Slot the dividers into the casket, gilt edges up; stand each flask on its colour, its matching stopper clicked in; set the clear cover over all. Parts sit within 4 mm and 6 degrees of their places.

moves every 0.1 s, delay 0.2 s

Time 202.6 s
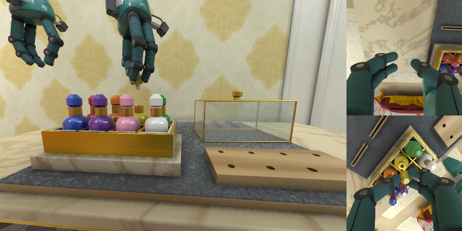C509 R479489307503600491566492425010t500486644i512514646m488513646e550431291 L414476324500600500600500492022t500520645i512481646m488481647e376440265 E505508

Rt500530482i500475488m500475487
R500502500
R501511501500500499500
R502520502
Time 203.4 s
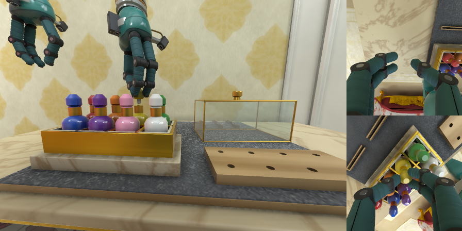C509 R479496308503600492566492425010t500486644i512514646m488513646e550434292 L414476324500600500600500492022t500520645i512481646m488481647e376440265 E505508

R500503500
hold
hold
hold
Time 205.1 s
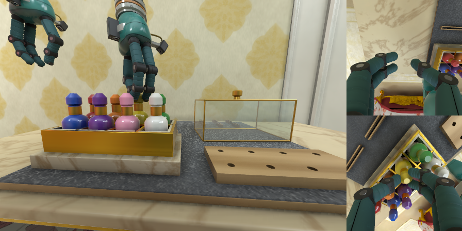C509 R479498308503600492566492425010t500487644i512514646m488513646e549434293 L414475324500600500600500492022t500520645i512481646m488481647e376440265 E505508

hold
R500500500t500524488i500481492m500481492
R500503500t500508497i500493498m500493498
R500505500t500499500i500501500m500501500
Rt500498500i500502500m500502500
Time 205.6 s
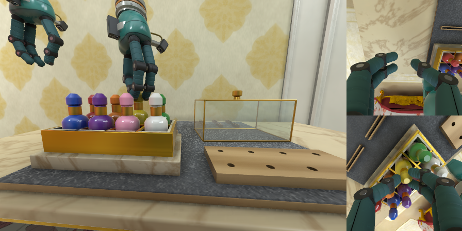C509 R479497308503600492566492425010t500487644i512515646m488514646e550434292 L414475324500600500600500492022t500520645i512481646m488481647e376440265 E505508

Rt500498499i500503499m500503499
Rt500497499i500503499m500504499
Rt500486500i500513500m500513500
Rt500486501m500513500
R500498500
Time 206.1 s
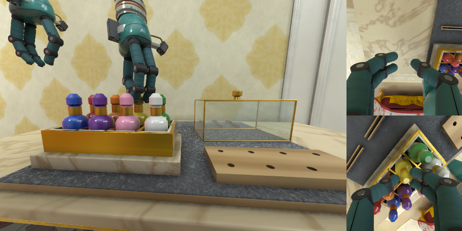C509 R479498308503600492566492425018t500483644i512518646m488517646e550434293 L414475324500600500600500492022t500520645i512481646m488481647e376440265 E505508

R500493500m500504500
R500488500i500501500
R501483501
R504480502
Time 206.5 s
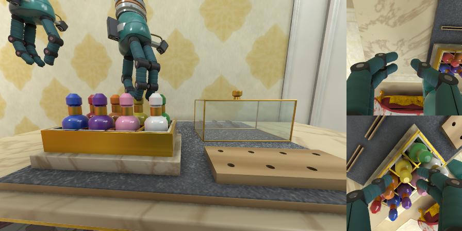C509 R479497308503600492566492425043t500470645i512530646m488530646e550434292 L414475324500600500600500492022t500520645i512481646m488481647e376440265 E505508

R516482506
R529486510501500500500
R540490514
R547493517501500500500
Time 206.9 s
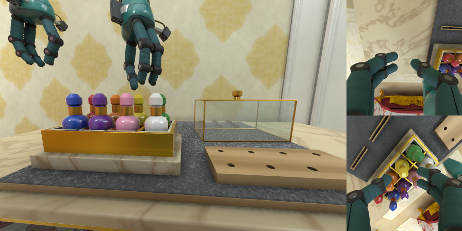C509 R482489309503600492566492425043t500469645i512530646m488530646e552431291 L414475324500600500600500492022t500520645i512481646m488481647e376440265 E505508

R549495518
R549496517501500500500e538498493
R549498517
R550498518501500500500
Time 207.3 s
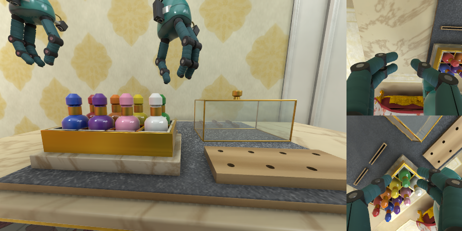C509 R501486317503600494566494425043t500469645i512530646m488530646e569430290 L414475324500600500600500492022t500520645i512481646m488481647e375440265 E505508

R550500518
R549500518501500500500
R545500516
R540500514501500500500
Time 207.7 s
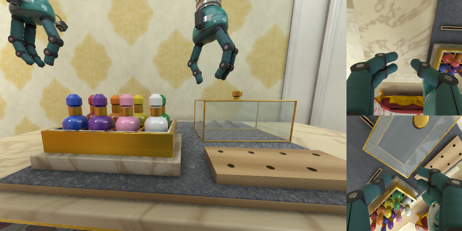C509 R524485325502600495566495425043t500469645i512530646m488530646e586431286 L414475324500600500600500492022t500520645i512481646m488481647e375440265 E505508

R528500511
R517500507
R508501503
hold
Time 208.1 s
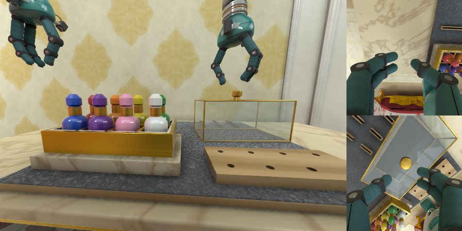C509 R541485332502600497566497425043t500469645i512530646m488530646e596434283 L414475324500600500600500492022t500520645i512481646m488481647e375440265 E505508

R500500500
hold
R500501500t500503500i500496500m500497500
R500509501501500500500t500504500m500496500e501499499
R501517501501499500500i500496500m500496500
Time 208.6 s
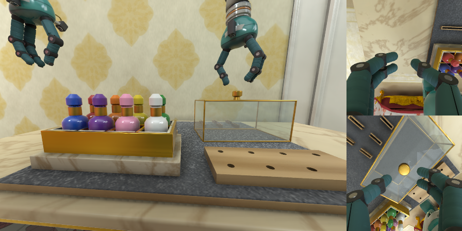C509 R543485333502600497566496425043t500469645i512530646m488530646e597435283 L414475324500600500600500492022t500520645i512481646m488481647e376440265 E505508

R501518501t500504500i500496500m500496500
R500517501t500504500i500496500m500496500
R500512500t500504500i500496500m500496500
R500506499t500504500i500496500m500496500
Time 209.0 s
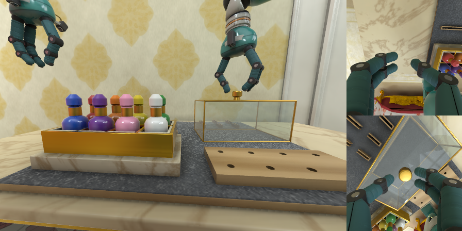C509 R543492333502600498566497425033t500474645i512525646m488525646e597436283 L414476324500600500600500492022t500520645i512481646m488481647e375440265 E505508

R500502500t500504500i500496500m500496500
Rt500504500i500496500m500496500
Rt500504500i500496500m500496500
Rt500504500i500496500m500496500
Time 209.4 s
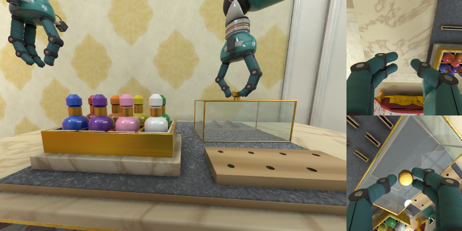C509 R543495333502600498566497425024t500479645i512520646m488520646e598437283 L414476324500600500600500492022t500520645i512481646m488481647e375440265 E505508

Rt500504500i500501500m500496500
Rt500504499i500496499m500497499
Rt500516493i500486495m500487495
R500499500t500522488i500480492m500482492
R500494500
R499486500t500523488i500480492m500481492
R497474499t500526486i500477490m500479491
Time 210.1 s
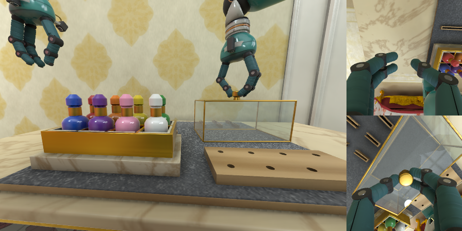C509 R543495333502600498566497425016t500484644i512517646m488516646e598437283 L414476324500600500600500492022t500520645i512481646m488481647e375440265 E505508

R494463498t500528484i500475488m500476489
R488456495t500530483i500474488m500475489
R481455492500501499500
R474459489e477479499
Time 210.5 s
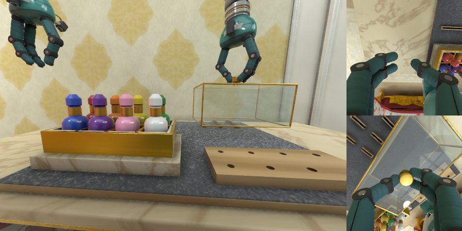C509 R541482332502600498566497425014t500485644i512517646m488516646e596434282 L414475324500600500600500492022t500520645i512481646m488481647e375440265 E505508

R468463487500501500500e475480499
R464469485500502500500e473482500
R461475484e471484500
R458481483500501500500
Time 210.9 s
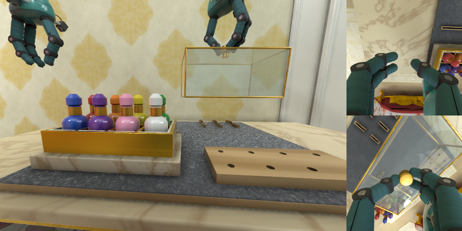C509 R529465327503600498565497424014t500485644i512517646m488516646e587425282 L414475324500600500600500492022t500520645i512481646m488481647e376440265 E505508

R456485482501502500500
R455488481501502500500
R455491481500502500500
R455495481
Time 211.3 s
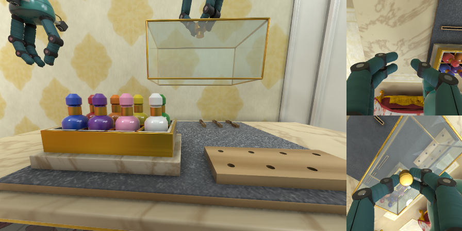C509 R510458319503600498563497422014t500485644i512517646m488516646e573419282 L414475324500600500600500492022t500520645i512481646m488481647e376440265 E505508

R455498481500502500500
R455501481
R456505481501502500500e465496495
R460509483e469499495
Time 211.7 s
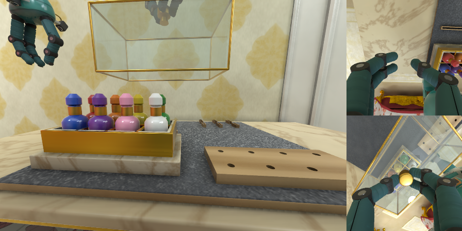C509 R490457310503600497561496421014t500485644i512517646m488516646e558417282 L414475324500600500600500492022t500520645i512481646m488481647e376440265 E505508

R467511486500501500500e474503497
R479512492e484503498
R490509496
R497504498
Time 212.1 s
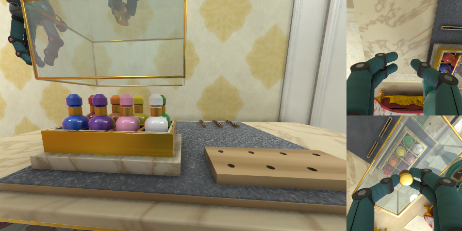C509 R475461303503600498560496420014t500485644i512517646m488516646e544417281 L414475324500600500600500492022t500520645i512481646m488481647e376440265 E505508

hold
hold
R500503499
R500509498499499500500
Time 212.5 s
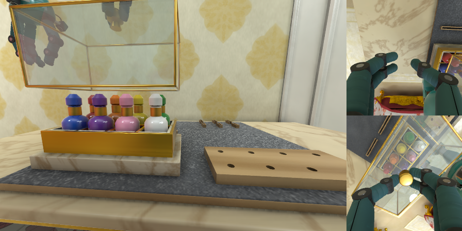C509 R472464302503600498559496420014t500485644i512517646m488516646e541417281 L414475324500600500600500492022t500520645i512481646m488481647e376440265 E505508

R500520499
R500529500
R500527500
R500520500
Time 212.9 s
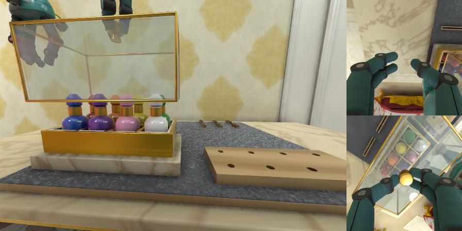C509 R472469302503600497560496420014t500485644i512517646m488516646e542419282 L414475324500600500600500492022t500520645i512481646m488481647e376440265 E505508

R501510499
hold
R500498500
hold
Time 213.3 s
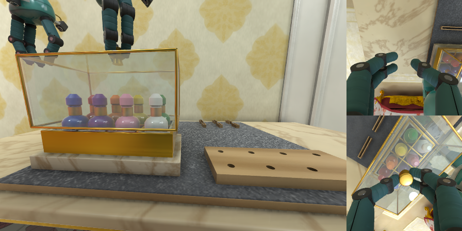C509 R472479301503600497560496420014t500485644i512517646m488516646e544422285 L414475324500600500600500492022t500520645i512481646m488481647e376440265 E505508

hold
R500500500
R500501500500500499500
R500504500
R500508500
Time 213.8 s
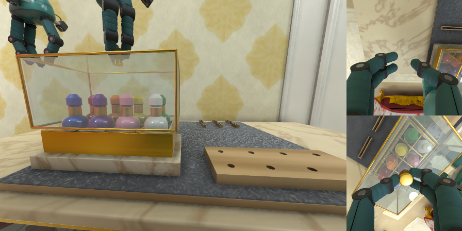C509 R472479302503600497560496420014t500485644i512517646m488516646e544422285 L414475324500600500600500492022t500520645i512481646m488481647e376440265 E505508

R500512500
R500514500
R500513500
R500511500t500529484m500475488
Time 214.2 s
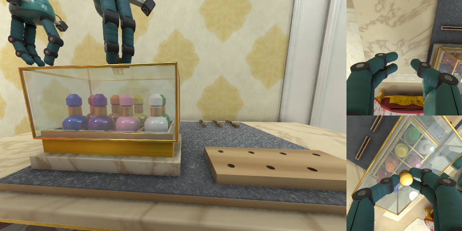C509 R472484302504600497560495420014t500485644i512517646m488516646e543424286 L414475324500600500600500492022t500520645i512481646m488481647e376440265 E505508

R500508500
R500505500
R500502500
hold
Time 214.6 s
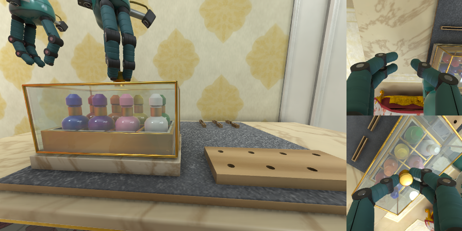C509 R472489302504600497560495420014t500485644i512517646m488516646e544426287 L414475324500600500600500492022t500520645i512481646m488481647e376440265 E505508

R500499499
hold
R500500499t500523489i500480492m500481492
Rt500508497i500493498m500493498
Rt500499500i500501500m500501500
Rt500498500i500502500m500502500
Rt500498500i500503500m500503500
Rt500497500i500504500m500504500
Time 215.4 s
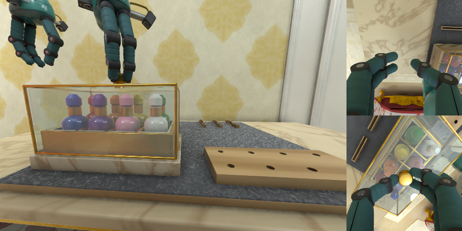C509 R472489302504600497560495420018t500482645i512518646m488517646e544426288 L414475324500600500600500492022t500520645i512481646m488481647e375440265 E505508

Rt500487500i500513500m500513500
R500499500t500476500i500520500m500520500
R500498501t500478500i500520500m500521500
R500494500t500487500
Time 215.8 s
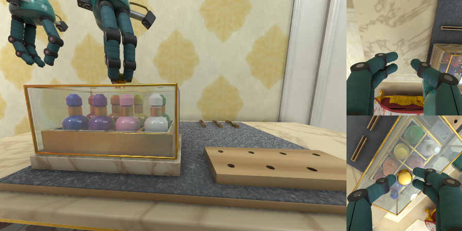C509 R472489302504600497560495420035t500474645i512526647m488525646e544427288 L414475324500600500600500492022t500520645i512481646m488481647e376440265 E505508

R500489500m500508500
R501483500
R504478500
R513476501
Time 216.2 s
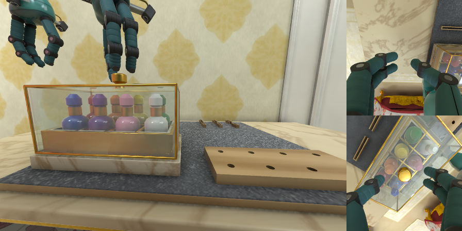C509 R472486302504600497560495420068t500457645i512542647m488542646e544426287 L414475324500600500600500492022t500520645i512481646m488481647e376440265 E505508

R524477501
R535479501499500500500e533488495
R542481501
R542484501
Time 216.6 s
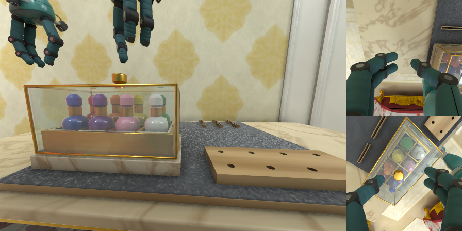C509 R480475302504600497560495420069t500456645i512543647m488543646e549421285 L414475324500600500600500492022t500520645i512481646m488481647e376440265 E505508

R537488501
R526493501
R516496501
R507498500
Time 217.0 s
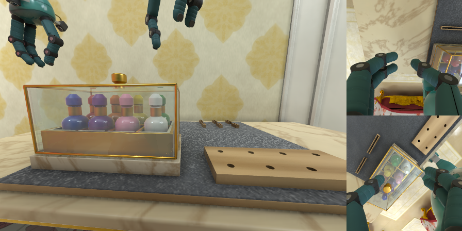C509 R497469303503600497560495420069t500456645i512543647m488543646e565418283 L414475324500600500600500492022t500520645i512481646m488481647e375440265 E505508

hold
hold
hold
hold
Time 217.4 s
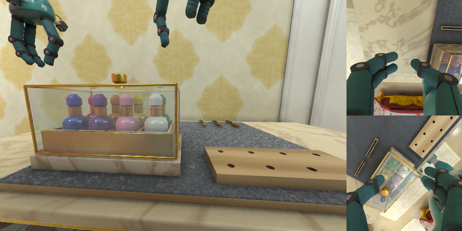C509 R500468303504600496560495420069t500456645i512543647m488543646e569418282 L414475324500600500600500492022t500520645i512481646m488481647e376440265 E505508

hold
hold
hold
hold
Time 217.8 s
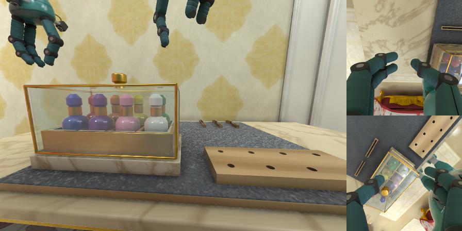C509 R500468303504600496560495420069t500456645i512543647m488543646e569418282 L414475324500600500600500492022t500520645i512481646m488481647e376440265 E505508

hold
